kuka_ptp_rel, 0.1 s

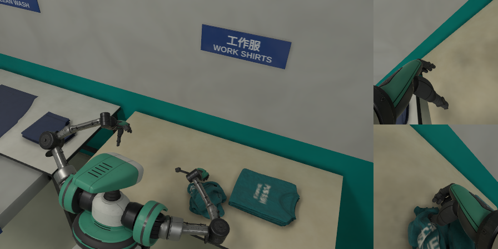R joints 73 67 -60 119 47 -69 53, 568 -239 829, 8 0 -100, 100 0 8, 35, tips 15 19 125, 21 68 126, 4 70 125, -12 70 122, -27 74 109. L joints 147 56 -85 117 97 -97 61, 446 162 1124, 0 0 -100, -100 0 0, 96, tips 15 12 123, 21 -106 124, 4 -106 125, -13 -107 122, -28 -104 102. Torso joints 141. Base. Camera -613 -664 2336, 70 30 -65, 41 -91 2

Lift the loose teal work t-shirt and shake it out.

R: PTP_REL {A1 0.00, A2 0.02, A3 0.01, A4 0.05, A5 -0.01, A6 -0.02, A7 0.03}
R: GRIP(24.2)
R: SET_thumb({thumb_x 0.0, thumb_y 1.4, thumb_z 0.1})
R: SET_index({index_x 0.0, index_y -1.9, index_z 0.0})
R: SET_middle({middle_x 0.0, middle_y -1.6, middle_z 0.0})
R: SET_ring({ring_x 0.0, ring_y -1.6, ring_z 0.0})
R: SET_little({little_x 0.0, little_y -1.7, little_z -0.1})
